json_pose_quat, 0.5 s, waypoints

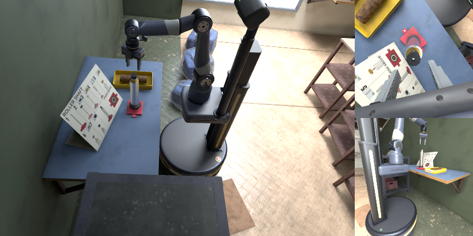R 476 46 1072, 0 0 -100, -89 45 0, 56. Base. Camera 402 1119 1938, -13 -63 -77, -99 7 11
{"arm": {"position": [0.476, 0.046, 1.072], "rotation": [0.001, 0.522, -0.853, -0.001], "gripper": 0.056}, "base": [0.000, 0.000, 0.000]}

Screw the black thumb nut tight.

{"arm": {"position": [0.477, 0.046, 1.110], "rotation": [0.002, 0.522, -0.853, -0.002]}}
